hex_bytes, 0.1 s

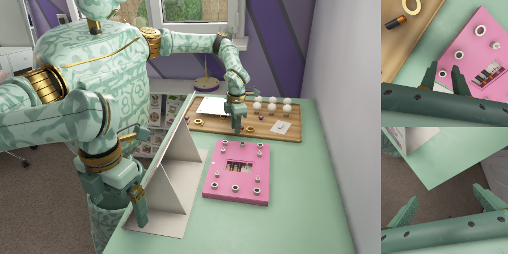R -168 418 374, 1 100 0, 85 0 -52, 110. L 137 606 920, 0 100 -2, 16 -2 -99, 30. Base. Camera 700, -4 54 84, 100 7 0

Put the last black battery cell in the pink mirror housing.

8008008008008008000008246DE8047F3802A5CBAF800800800
